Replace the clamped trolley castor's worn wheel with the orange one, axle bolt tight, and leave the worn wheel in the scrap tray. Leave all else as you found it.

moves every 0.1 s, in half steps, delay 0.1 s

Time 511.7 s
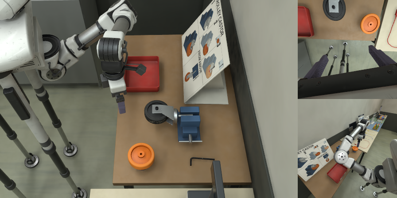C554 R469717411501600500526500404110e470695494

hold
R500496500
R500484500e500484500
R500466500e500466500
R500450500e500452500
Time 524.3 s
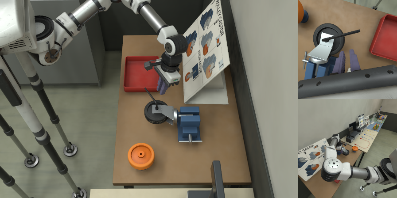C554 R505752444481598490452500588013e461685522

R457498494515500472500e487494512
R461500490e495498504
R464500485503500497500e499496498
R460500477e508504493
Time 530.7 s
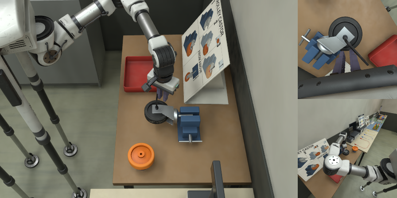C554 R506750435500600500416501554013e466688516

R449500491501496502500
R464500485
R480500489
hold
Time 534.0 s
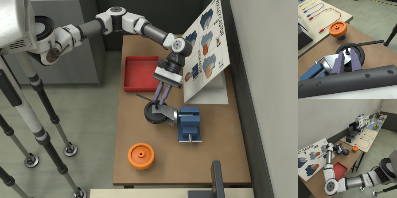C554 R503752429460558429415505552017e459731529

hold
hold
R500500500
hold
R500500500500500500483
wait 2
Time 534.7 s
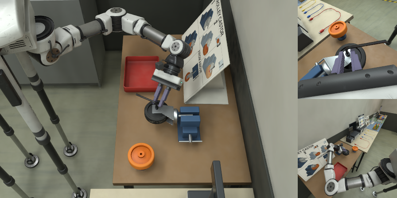C554 R502753427461558429415508553017e458732529

hold
hold
hold
hold
R498492501
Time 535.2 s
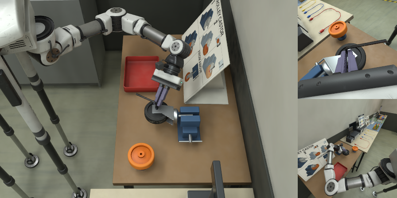C554 R502753427461558429415508552005e458732529

R499480498502502499500e507492495
R503466492510520494500e537466468
R513460484518540486500
R523466471522550480500
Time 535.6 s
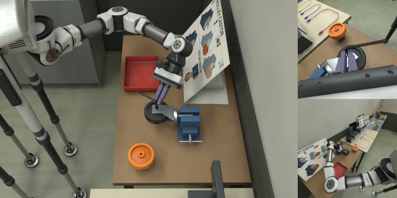C554 R502748426457563435420508560005e461730527

R530480462521552478500
R534490456520552475500
R538496454517550474500
R538502454515550472500
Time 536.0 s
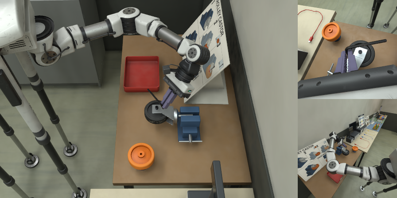C554 R508744420449576460445507583005e476716507

R537506453514552471500e528438398
R535506453511552469500e518440406
R535504453507550469500e511452416
R536506455502550469500e505456427
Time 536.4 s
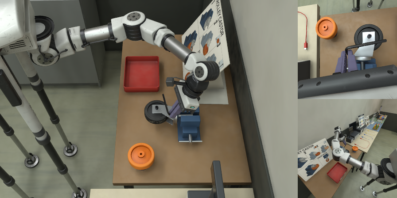C554 R516744409457589488485506599005e482704486

R537508453500552468500e500462435
R535510453497552467500
R535514453495550467500
R534518456492550469500
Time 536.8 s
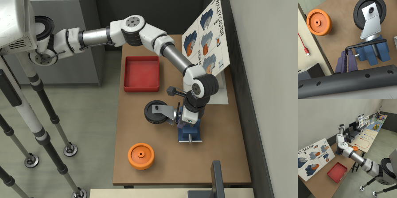C554 R523745399476597500523505597005e483697472

R530522457490550470500
R526526459486552471500
R525530462483552474500
R522536465481550475500
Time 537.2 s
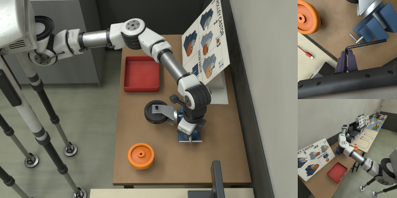C554 R529750391497600498557503582005e483698468

R519540468479550476500
R515542472476550478500
R512544476473550481500
R510548481472550483500
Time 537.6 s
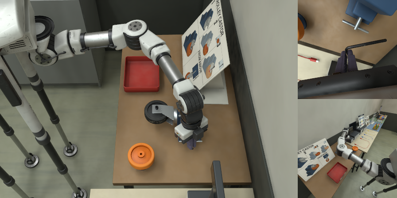C554 R533758384510598482583502556005e484703473

R507550484472550485500
R504550488471552488500
R501550491470552491500
R500552496468550496500
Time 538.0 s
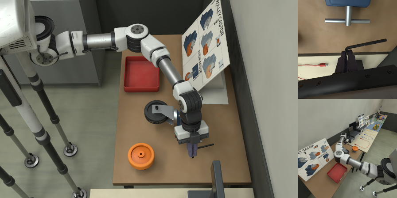C554 R535769381508591460598501521005e484716481

R499552498469548498500
R497552499480534498500
R497546499488518498500
R497534499
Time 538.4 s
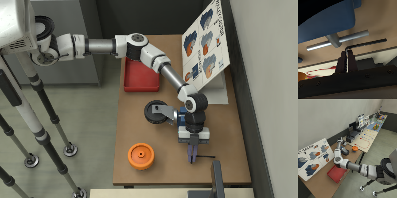C554 R535779381496583444600500493005e481731485

R500520500
hold
hold
R501502502500500500517
hold
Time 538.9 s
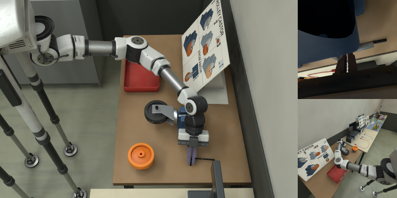C554 R534783381495582443600500491005e481735485

hold
hold
R502498499502500499500
R502478499503502497500
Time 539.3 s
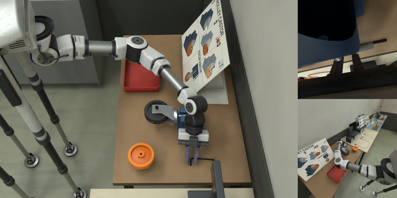C554 R534783381495582443600500491022e481735485

R500452500504508494500
R495428504507524484500
R493416509514540475500
R489412515516550470500
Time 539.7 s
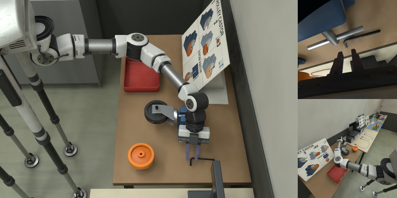C554 R534775381496584446599495484022e482729485

R484414524518552469500
R476422536517552472500
R469430545518554475500
R464442556517554478500
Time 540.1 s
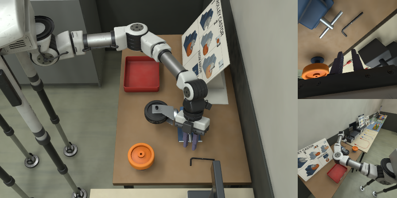C554 R531757386497591458583479449022e483716486

R458454560517554478500
R453466569518556480500
R449476571518556482500
R448484573518556486500
